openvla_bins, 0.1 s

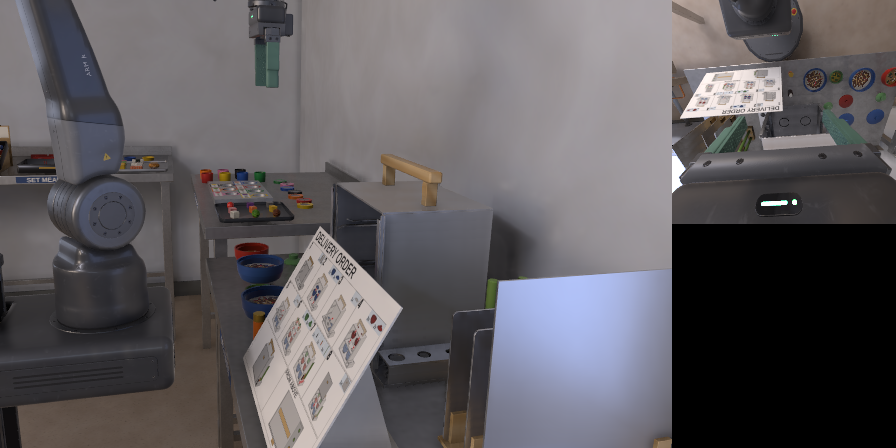R -124 -257 1062, -3 97 24, -28 -24 93, 110. Base. Camera 1306, 3 -97 -24

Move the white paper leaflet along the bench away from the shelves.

130 132 125 126 135 131 162 128 128 128
